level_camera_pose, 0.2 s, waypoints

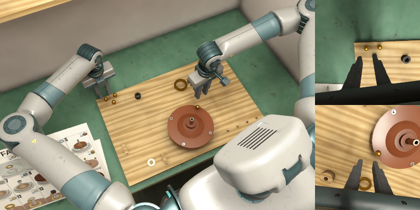R 151 1005 563, 0 100 0, -84 0 -54, 27. L -252 1031 584, 0 100 0, 86 0 50, 27. Base. Camera 1128, -2 89 45, 100 3 0
R538751391500600500416500446027 L437758396500600500586500550027 B500500500

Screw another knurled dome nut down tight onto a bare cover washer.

R541748402500600500429500429027 L435765399500600500586500550027
